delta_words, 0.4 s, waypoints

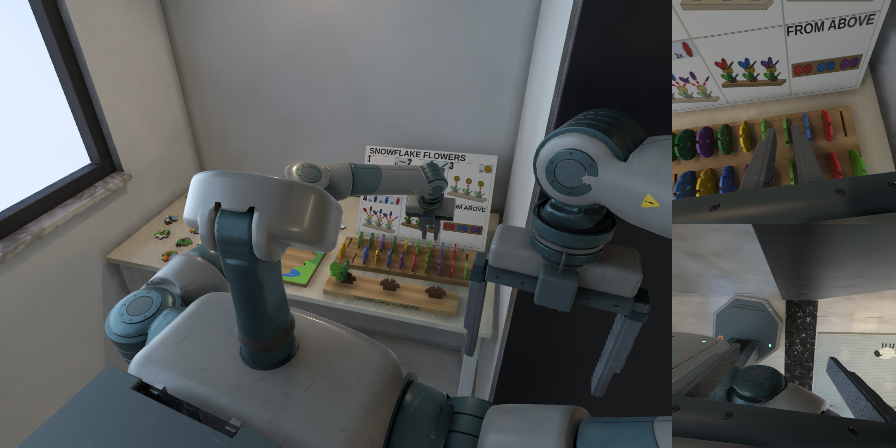R 207 424 346, 0 100 0, 90 0 -44, 128. L 242 748 1085, 13 91 39, 95 0 -30, 22. Base. Camera 845, -3 54 84, 100 5 0

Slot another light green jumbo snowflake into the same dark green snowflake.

R left 1 tipaway 0 L right 4 down 53 away 7 tipaway 1 B500500500
